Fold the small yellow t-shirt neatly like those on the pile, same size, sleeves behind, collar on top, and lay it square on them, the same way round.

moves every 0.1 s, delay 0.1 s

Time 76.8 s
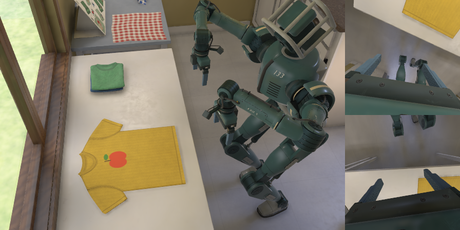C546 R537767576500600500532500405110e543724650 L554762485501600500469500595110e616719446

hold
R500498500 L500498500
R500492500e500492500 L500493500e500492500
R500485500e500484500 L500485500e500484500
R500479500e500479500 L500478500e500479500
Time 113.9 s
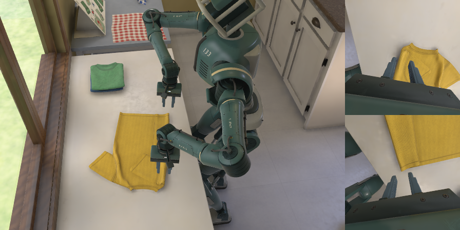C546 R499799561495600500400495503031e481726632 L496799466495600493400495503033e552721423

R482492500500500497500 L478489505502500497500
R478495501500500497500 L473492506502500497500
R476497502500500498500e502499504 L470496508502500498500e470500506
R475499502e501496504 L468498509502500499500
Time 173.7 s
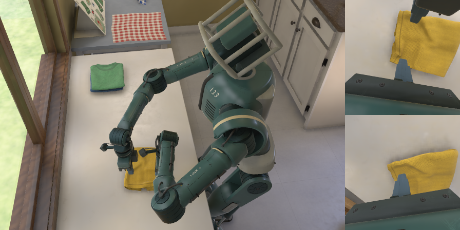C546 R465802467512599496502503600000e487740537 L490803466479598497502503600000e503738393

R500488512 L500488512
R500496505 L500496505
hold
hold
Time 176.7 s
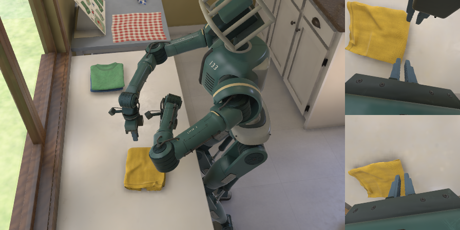C546 R466799508506599491503509600012e487739584 L492800507475597492503509600012e498736438

R499508500489502510510 L498506500489501507509
R499507500489502511500 L499506500489502507500
R500507500489501510508 L500507500489502507508
R501507500488501506500 L500507500488501505500e488499529
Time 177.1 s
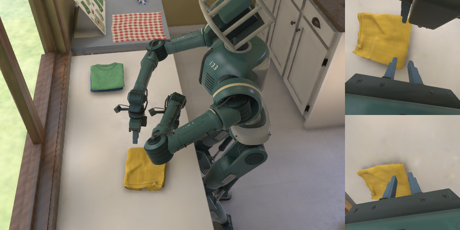C546 R466802508491596475503525597031e487743595 L491802507465591477503525597030e494739448

R500508501488500503508 L500507501488500502507e487493531
R500508501488500501500 L500507501488499500500e488490532
R500507501488500500507 L500507501488500500507e490491532
R500506501489500500500 L500507501488500500500e492492533
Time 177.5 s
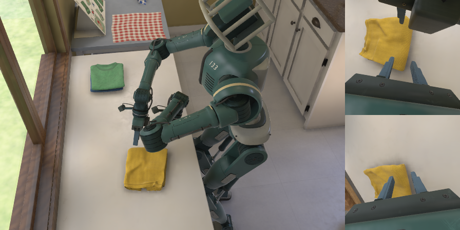C546 R466805508485589457502544590050e491750606 L492806507462583460502544590049e488737464

R500506501489500501500 L501506501489500500503e494493530
R501505501491500501503 L500505501492500500500e496493524
R501504501494500500500 L500503500495500500500e498494518
hold
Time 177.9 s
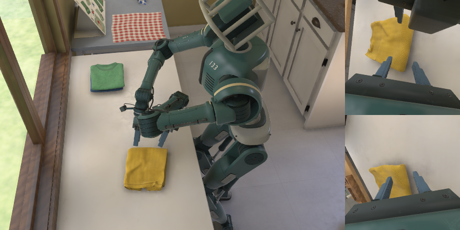C546 R466807508484582446502555583056e494754611 L491808508461577450502556583055e486734473

L500500500499500500500
hold
hold
R500502499 L500502499
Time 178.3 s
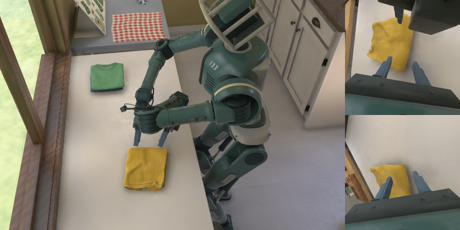C546 R466808508485581444502557582056e494754612 L491808508461576448502558582055e486733475

R500504499 L500505498
R500507498 L500507497
R500509496 L500508496
R500509495 L500508496
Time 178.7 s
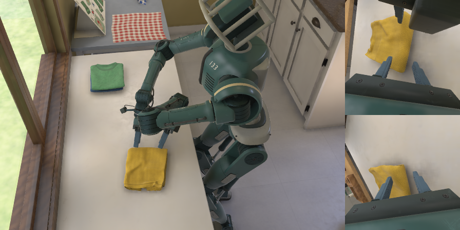C546 R466810508485581444502557582056e495755611 L492811507461576448502558582055e486734475

R500507495 L500508495
R499505495 L500506495
R500503494 L500503494
R500502494 L500502493
